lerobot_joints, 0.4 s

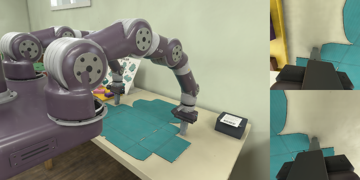R joints 5 69 22 44 0 44 -4, 579 -231 12, 0 0 -100, 0 -100 0, 0. L joints 7 76 5 58 0 41 -7, 578 254 12, 0 0 -100, 0 -100 0, 0. Torso joints 743. Base. Camera -113 -510 451, 71 63 -32, 67 -74 5
{"right_j1.pos": 4.6, "right_j2.pos": 69.2, "right_j3.pos": 22.2, "right_j4.pos": 44.3, "right_j5.pos": -0.3, "right_j6.pos": 44.5, "right_j7.pos": -4.2, "right_grip.pos": 0, "left_j1.pos": 7.0, "left_j2.pos": 76.2, "left_j3.pos": 4.7, "left_j4.pos": 57.8, "left_j5.pos": -0.4, "left_j6.pos": 41.4, "left_j7.pos": -6.8, "left_grip.pos": 0, "t1.pos": 743.4, "forward.pos": 0.0, "left.pos": 0.0, "turn_left.pos": 0.0}

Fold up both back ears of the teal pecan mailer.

{"right_j1.pos": 3.7, "right_j2.pos": 68.8, "right_j3.pos": 22.5, "right_j4.pos": 44.7, "right_j5.pos": -0.3, "right_j6.pos": 44.2, "right_j7.pos": -3.4, "right_grip.pos": 0, "left_j1.pos": 6.1, "left_j2.pos": 75.4, "left_j3.pos": 5.1, "left_j4.pos": 58.6, "left_j5.pos": -0.4, "left_j6.pos": 40.7, "left_j7.pos": -5.9, "left_grip.pos": 0, "t1.pos": 743.4, "forward.pos": 0.2, "left.pos": 0.0, "turn_left.pos": 0.0}
